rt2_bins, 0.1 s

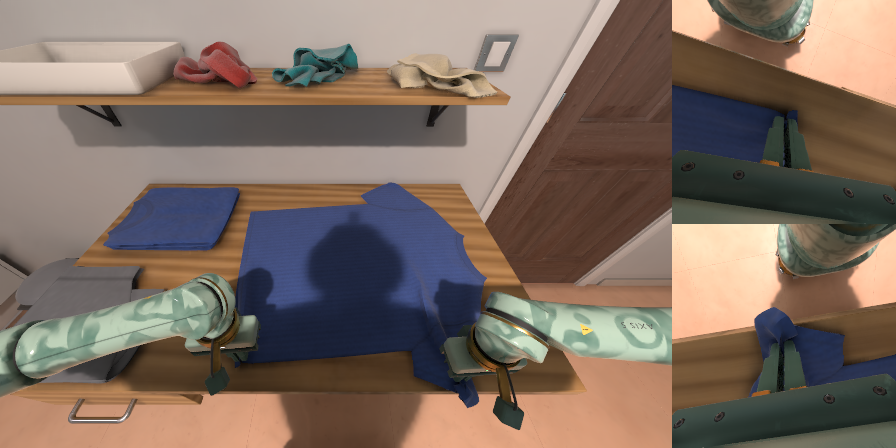R 294 -240 797, -4 0 -100, -6 100 0, 4. L 332 197 788, -2 0 -100, -8 100 0, 4. Base. Head 0 45. Camera 166 0 1332, 71 0 -70, 0 -100 0

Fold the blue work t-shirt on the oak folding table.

0 121 127 127 127 131 128 253 122 128 127 127 129 128 248 128 128 128 128 128
